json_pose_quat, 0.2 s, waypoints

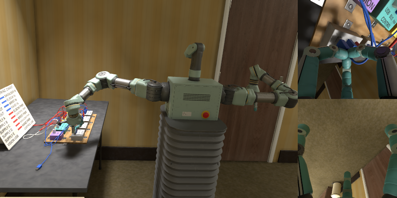R 231 -475 273, 0 0 -100, 100 0 0, 142, tips 0 -82 147, 71 41 147, -71 41 147. L 177 685 87, 54 5 -84, 38 87 30, 1, tips 0 8 133, 6 -4 130, -8 -7 133. Base. Camera -1267 388 719, 96 -11 -27, -9 -99 7
{"right": {"position": [0.231, -0.475, 0.273], "rotation": [0.001, -0.707, -0.708, 0.001], "gripper": 0.142, "thumb": [0.000, -0.082, 0.147], "index": [0.071, 0.041, 0.147], "middle": [-0.071, 0.041, 0.147]}, "left": {"position": [0.177, 0.685, 0.087], "rotation": [0.267, 0.234, 0.930, 0.096], "gripper": 0.001, "thumb": [0.000, 0.008, 0.133], "index": [0.006, -0.004, 0.130], "middle": [-0.008, -0.007, 0.133]}, "base": [0.000, 0.000, 0.000]}

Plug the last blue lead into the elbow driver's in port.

{"right": {"position": [0.231, -0.474, 0.274], "rotation": [0.001, -0.707, -0.708, 0.002]}, "left": {"position": [0.174, 0.687, 0.084], "rotation": [0.206, 0.238, 0.947, 0.071], "gripper": 0.000, "thumb": [0.000, 0.000, 0.128], "index": [0.002, -0.001, 0.126], "middle": [0.001, 0.001, 0.125]}}
